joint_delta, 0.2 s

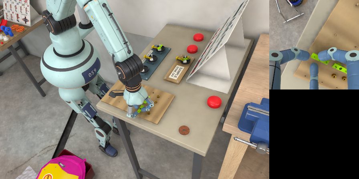R joints 19 36 103 4 35 -109, 457 -163 16, -2 0 -100, 5 100 0, 20, tips 0 -19 133, 15 9 132, -16 9 133. Torso joints 287. Base. Camera 820 -603 744, -44 54 -72, 86 49 -16

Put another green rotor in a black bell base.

R500511500501488499501t500500500i500500500m500500500
